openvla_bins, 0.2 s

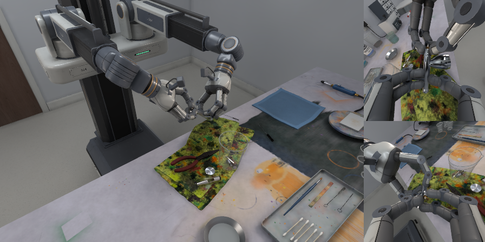R 35 -32 707, 74 37 57, 1 83 -55, 0, tips 0 -9 130, 12 12 133, -12 -2 126. L 73 -13 724, -38 91 -16, -57 -9 82, 5, tips 0 14 130, 12 -8 131, -12 -7 131. Camera 543, -3 -78 -62

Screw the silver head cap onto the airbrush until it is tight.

128 127 128 141 134 137 0 128 128 128 128 128 128 128 128 128 128 128 128 128 128 128 0 128 128 128 128 128 128 128 128 128
